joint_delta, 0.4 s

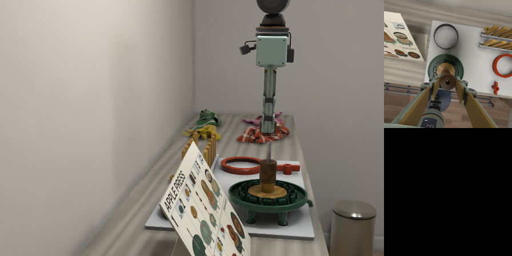R joints 8 17 117 -1 45 -7, 627 -86 284, 1 -2 -100, 0 -100 2, 46. Torso joints 157. Base. Camera 638 1205 558, 15 -96 -22, -99 -16 -1

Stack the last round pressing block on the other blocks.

R497510511514488493492 B500500500
